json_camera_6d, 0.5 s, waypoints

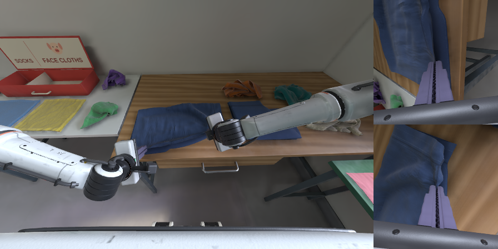R 111 32 586, -2 4 100, 34 94 -3, 2. L -184 104 527, -3 -7 100, 13 99 7, 2. Base. Head 0 50. Camera 1282, 0 -64 -77
{"right": {"position": [0.111, 0.032, 0.586], "rotation": [0.941, -0.337, 0.035, 0.338, 0.941, -0.028], "gripper": 0.002}, "left": {"position": [-0.184, 0.104, 0.527], "rotation": [0.991, -0.130, 0.018, 0.129, 0.989, 0.069], "gripper": 0.002}, "base": [0.000, 0.000, 0.000], "head": [0.001, 0.871]}

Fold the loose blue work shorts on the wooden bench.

{"right": {"position": [0.113, 0.042, 0.584], "rotation": [0.941, -0.337, 0.034, 0.338, 0.941, -0.029], "gripper": 0.002}, "left": {"position": [-0.183, 0.113, 0.523], "rotation": [0.991, -0.129, 0.018, 0.128, 0.989, 0.071], "gripper": 0.000}, "base": [0.000, 0.000, 0.000], "head": [0.001, 0.870]}
